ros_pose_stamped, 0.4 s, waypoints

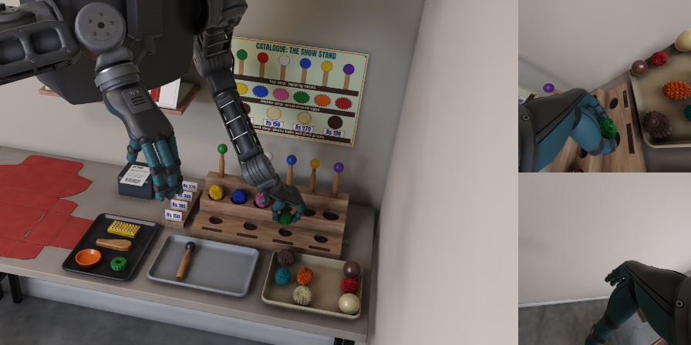R 422 -201 668, 0 0 -100, 100 0 0, 96, tips 15 -12 123, 21 106 124, 4 106 125, -13 107 122. L 140 442 120, -18 10 -98, -48 -88 0, 40, tips 17 -21 125, 21 -73 125, 4 -78 126, -10 -40 66. Base. Camera 1092 -641 1170, -60 60 -53, 68 73 7
right_pose: {position: {x: 0.4219, y: -0.2006, z: 0.6677}, orientation: {x: -0.707, y: -0.707, z: 0.000, w: 0.001}}
right_gripper: {position: 0.0960}
right_thumb: {thumb_x: 0.0149, thumb_y: -0.0120, thumb_z: 0.1231}
right_index: {index_x: 0.0211, index_y: 0.1057, index_z: 0.1242}
right_middle: {middle_x: 0.0039, middle_y: 0.1063, middle_z: 0.1253}
right_ring: {ring_x: -0.0125, ring_y: 0.1067, ring_z: 0.1216}
left_pose: {position: {x: 0.1400, y: 0.4424, z: 0.1198}, orientation: {x: -0.964, y: 0.245, z: 0.100, w: 0.026}}
left_gripper: {position: 0.0399}
left_thumb: {thumb_x: 0.0169, thumb_y: -0.0207, thumb_z: 0.1246}
left_index: {index_x: 0.0209, index_y: -0.0735, index_z: 0.1255}
left_middle: {middle_x: 0.0037, middle_y: -0.0778, middle_z: 0.1259}
left_ring: {ring_x: -0.0099, ring_y: -0.0403, ring_z: 0.0661}
base: {forward: 0.0000, left: 0.0000, turn_left: 0.000}

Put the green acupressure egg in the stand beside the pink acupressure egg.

right_pose: {position: {x: 0.4218, y: -0.2005, z: 0.6677}, orientation: {x: -0.707, y: -0.707, z: 0.000, w: 0.000}}
left_pose: {position: {x: 0.0722, y: 0.5091, z: 0.1211}, orientation: {x: -0.939, y: 0.327, z: 0.098, w: 0.034}}
left_gripper: {position: 0.0254}
left_thumb: {thumb_x: 0.0169, thumb_y: -0.0257, thumb_z: 0.1238}
left_index: {index_x: 0.0204, index_y: -0.0705, index_z: 0.1248}
left_middle: {middle_x: 0.0038, middle_y: -0.0762, middle_z: 0.1257}
left_ring: {ring_x: -0.0099, ring_y: -0.0403, ring_z: 0.0657}
base: {forward: -0.0002, left: -0.0001, turn_left: 0.000}
